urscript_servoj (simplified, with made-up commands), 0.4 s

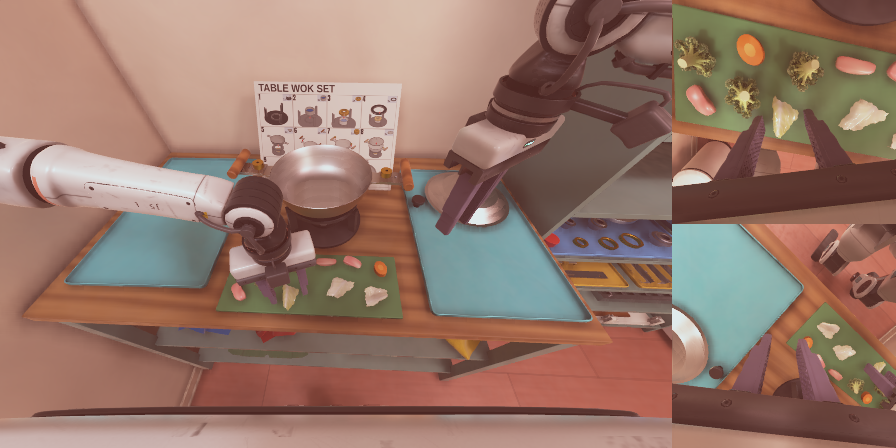R joints 117 49 -99 115 -70 93 34, 392 -197 212, 0 0 -100, -51 86 0, 35. L joints 94 32 -107 122 -94 75 -73, 343 101 32, -1 0 -100, 30 -95 0, 55. Torso joints 379. Base. Head 0 50. Camera 147 0 494, 64 0 -77, 0 -100 0
right: servoj([2.0391, 0.8507, -1.7350, 2.0027, -1.2164, 1.6150, 0.5972])
right: rq_move(185)
left: servoj([1.6488, 0.5647, -1.8734, 2.1260, -1.6478, 1.3146, -1.2748])
left: rq_move(146)
set_torso([0.379])
set_base([0.000, 0.000, 0.0000])
set_head([-0.0006, 0.8734])

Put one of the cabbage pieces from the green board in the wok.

right: servoj([2.0388, 0.8502, -1.7352, 2.0019, -1.2166, 1.6147, 0.5968])
left: servoj([1.6246, 0.5613, -1.8903, 2.1185, -1.6844, 1.2975, -1.2702])
set_base([0.000, 0.000, 0.0002])
